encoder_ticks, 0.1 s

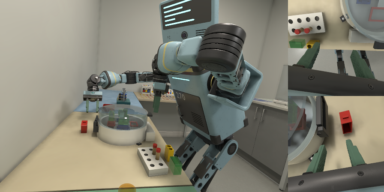R joints 107 38 -85 68 -62 67 -68, 624 -182 99, 1 62 -78, 100 -3 -1, 44. L joints 136 36 -96 132 103 -83 75, 351 112 201, 3 -1 -100, -34 -94 0, 68. Torso joints 396. Base. Camera 640 729 366, -34 -93 -17, -94 33 10
3260,2484,1077,2819,1345,2814,1277,44,3599,2454,953,3550,3216,1102,2899,68,396,0,0,2048

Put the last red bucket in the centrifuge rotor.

3219,2397,1107,2667,1379,2814,1187,44,3608,2312,973,3510,3222,1120,3059,68,396,0,0,2048
